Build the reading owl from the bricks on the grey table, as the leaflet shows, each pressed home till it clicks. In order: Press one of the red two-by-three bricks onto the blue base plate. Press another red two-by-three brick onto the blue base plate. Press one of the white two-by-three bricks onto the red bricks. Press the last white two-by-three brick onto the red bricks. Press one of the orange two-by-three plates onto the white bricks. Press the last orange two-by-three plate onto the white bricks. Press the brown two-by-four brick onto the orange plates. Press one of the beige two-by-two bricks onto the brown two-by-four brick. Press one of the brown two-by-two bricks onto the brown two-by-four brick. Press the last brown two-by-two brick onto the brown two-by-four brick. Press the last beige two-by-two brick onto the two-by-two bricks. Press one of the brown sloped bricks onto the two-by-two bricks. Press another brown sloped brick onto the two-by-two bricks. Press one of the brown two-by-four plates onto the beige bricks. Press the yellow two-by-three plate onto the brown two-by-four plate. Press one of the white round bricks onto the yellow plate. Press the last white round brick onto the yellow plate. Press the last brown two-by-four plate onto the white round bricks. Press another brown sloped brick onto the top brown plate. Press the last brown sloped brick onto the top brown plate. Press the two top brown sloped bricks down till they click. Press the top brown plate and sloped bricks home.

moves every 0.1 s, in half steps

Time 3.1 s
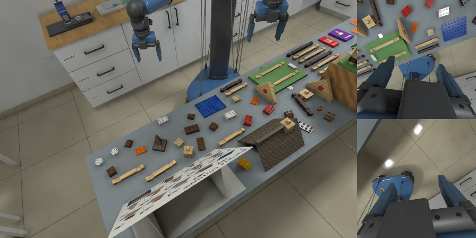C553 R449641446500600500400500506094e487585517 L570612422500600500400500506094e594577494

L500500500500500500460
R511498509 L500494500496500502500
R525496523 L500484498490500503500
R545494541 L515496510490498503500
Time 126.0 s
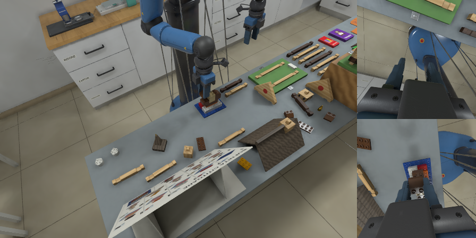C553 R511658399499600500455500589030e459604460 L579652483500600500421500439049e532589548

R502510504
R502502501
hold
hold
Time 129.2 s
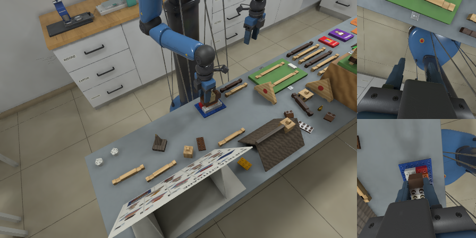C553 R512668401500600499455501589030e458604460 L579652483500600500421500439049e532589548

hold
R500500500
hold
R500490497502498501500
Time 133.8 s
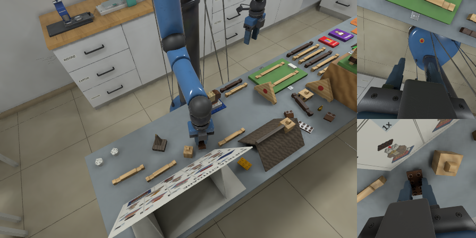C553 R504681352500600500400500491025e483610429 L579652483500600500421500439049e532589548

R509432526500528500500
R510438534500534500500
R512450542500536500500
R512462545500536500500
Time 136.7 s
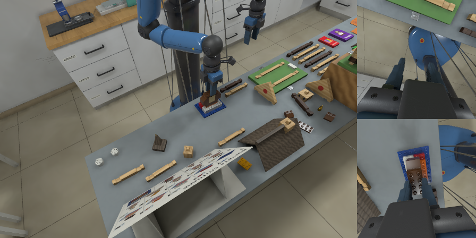C553 R519662405500600500455500589025e456605454 L579652483500600500421500439049e532589548

R500508500
R500516500
R500524500
R500528500
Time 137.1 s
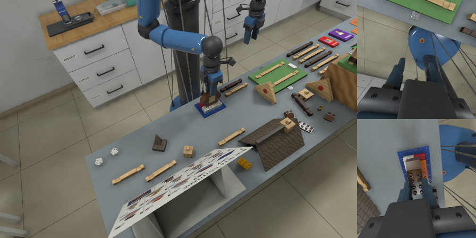C553 R519663405500600499455501589025e456605454 L579652483500600500421500439049e532589548

R500526500
hold
hold
R500510500
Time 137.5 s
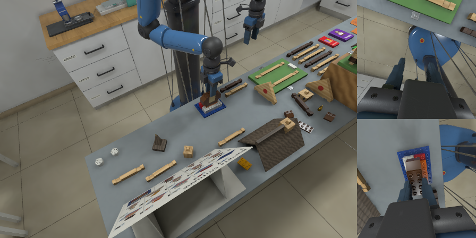C553 R519663405500600499455501589025e456605454 L579652483500600500421500439049e532589548

R500498500
R500496500
hold
hold
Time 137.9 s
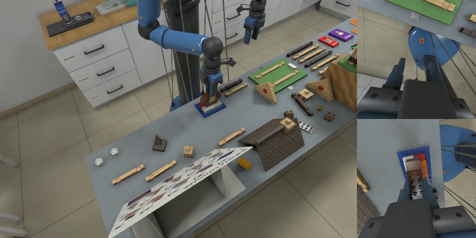C553 R520663405500600500455500589025e456605454 L579652483500600500421500439049e532589548

hold
hold
hold
hold
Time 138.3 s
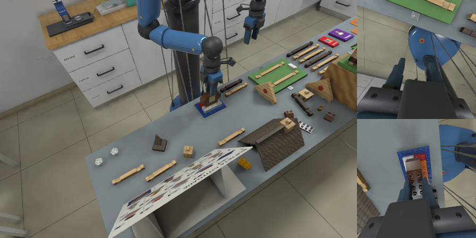C553 R519663405500600500455501589025e456605454 L579652483500600500421500439049e532589548

R500502500500500500510
R500502500500500500509
hold
hold
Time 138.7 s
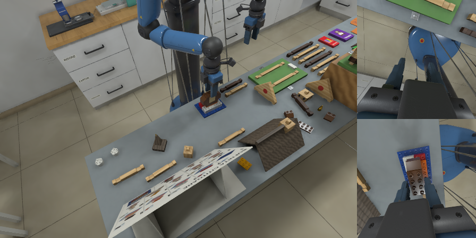C553 R520663405500600499455501589034e456605454 L579652483500600500421500439049e532589548

R500496500
R500480497
R504466488
R515472457500498500500
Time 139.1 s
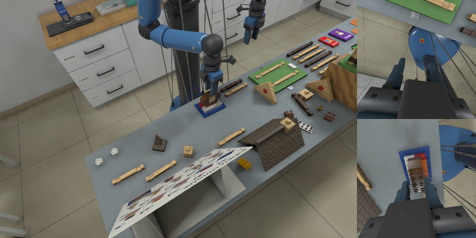C553 R520659404500600499455501589034e457605454 L579652483500600500421500439049e532589548

R525486425500494500520
R530494409502492501500
R532498405502492501500
R533500404500490500500
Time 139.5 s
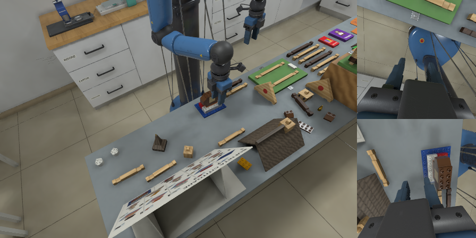C553 R526657385500600501450500587034e473610444 L579652483500600500421500439049e532589548

R530500404497488500500
R529498406497488500500
R532498405500490500500
R532498405500488500500
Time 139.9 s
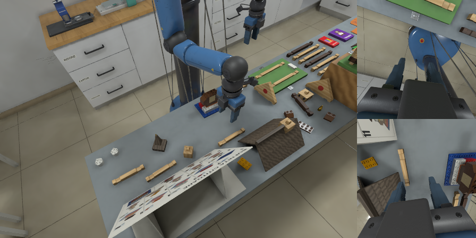C553 R533657364500600501443500582054e486610427 L579652483500600500421500439049e532589548

R533498404500488500500
R533500404498490499500
R532500405497490500500
R531504407499490502500
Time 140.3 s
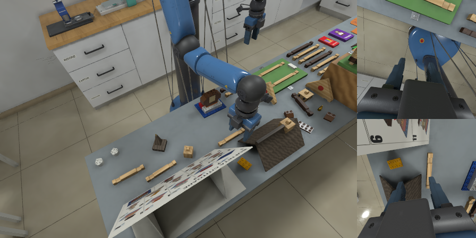C553 R539657345500600501436500577054e497605409 L579652483500600500421500439049e532589548

R530514411498492499500
R521542434498494499500
R513570460498496499500
R505576482498498499500
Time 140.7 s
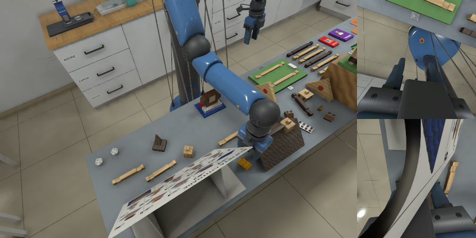C553 R545664328500600501432499573054e505598395 L579652483500600500421500439049e532589548

R502566497
R499552504
R500534503
R499518502
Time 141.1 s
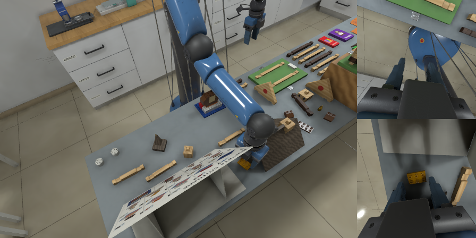C553 R545678327500600500432500573054e506596392 L579652483500600500421500439049e532589548

hold
hold
hold
R500510503500500500492
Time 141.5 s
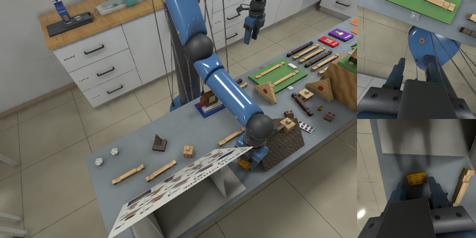C553 R545679327500600500432500573054e506596392 L579652483500600500421500439049e532589548

R502522504
R503528502
R503526500
R500518500
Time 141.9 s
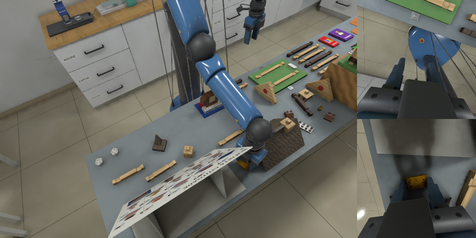C553 R546685327500600500432500573046e508594390 L579652483500600500421500439049e532589548

R499510502
hold
hold
R500500500500500500460
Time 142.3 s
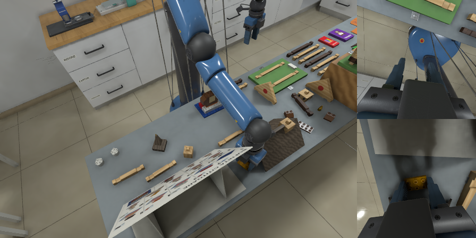C553 R546685327500600500432500573046e508594390 L579652483500600500421500439049e532589548

R501500498500500500460
R501500498500500500460
hold
hold
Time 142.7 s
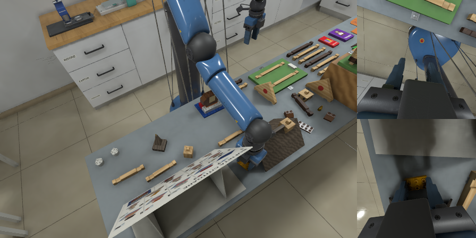C553 R546685327500600500432500573041e508594389 L579652483500600500421500439049e532589548

R497500500500500500490
R498496499500500500490
R500478500500500500490
R500454500
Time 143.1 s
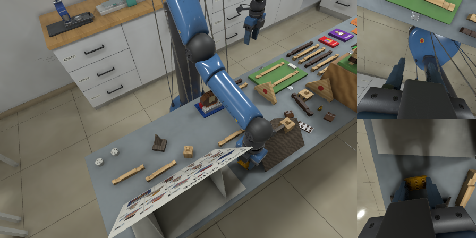C553 R546682327500600500432500573041e507595391 L579652483500600500421500439049e532589548

R499426502
R499406504
R495402518502502501500
R488410535502506501500
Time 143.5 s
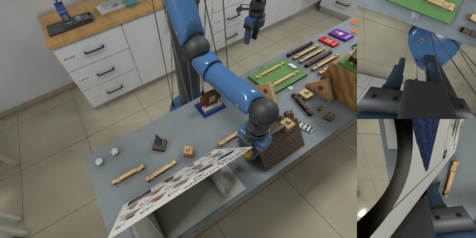C553 R545664329500600500432500573041e504599397 L579652483500600500421500439049e532589548

R478438563500508500500
R471468587502508501500
R466486601502510501500
R464494604502512501500
